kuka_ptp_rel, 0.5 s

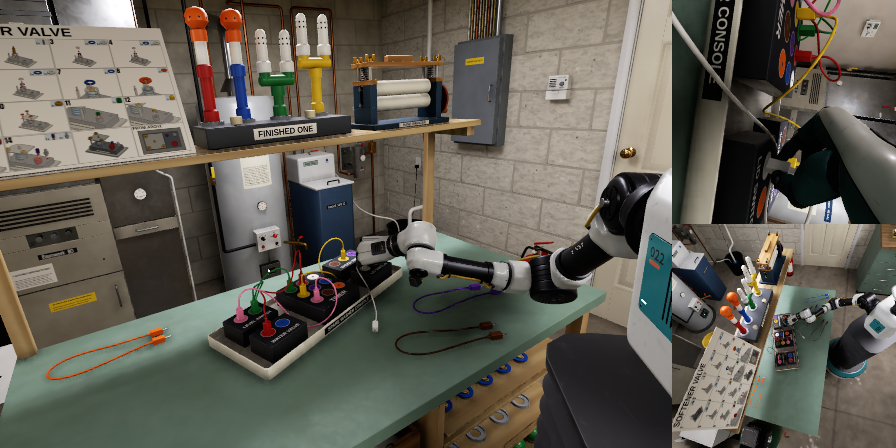R joints 7 42 103 3 -51 -18, 524 -524 74, 31 -73 -60, 94 34 7, 0, tips 13 37 123, 16 59 126, 7 45 63, -10 43 56, -22 41 51. Torso joints 326. Base. Camera 359 474 547, 23 -92 -32, -97 -22 -6

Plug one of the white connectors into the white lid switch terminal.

PTP_REL {A1 1.39, A2 -0.16, A3 1.54, A4 0.54, A5 -2.63, A6 -0.99}
GRIP(0.4)
SET_thumb({thumb_x -0.6, thumb_y 0.6, thumb_z -1.2})
SET_base({forward -0.1, left -0.1, turn_left -0.04})
